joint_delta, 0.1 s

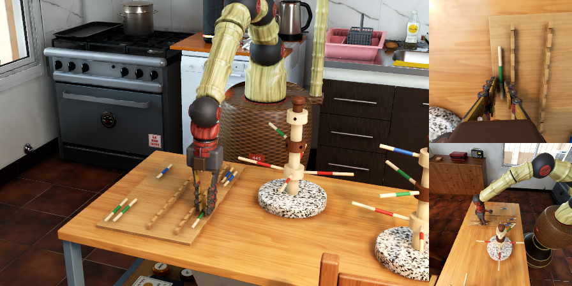R joints 5 40 28 60 0 51 1, 753 -59 37, 0 0 -100, -10 -99 0, 20. Torso joints 177. Base. Camera 2093 287 795, -90 -21 -38, -23 97 0

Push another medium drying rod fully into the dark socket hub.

R500505502498500493500500 B500500500
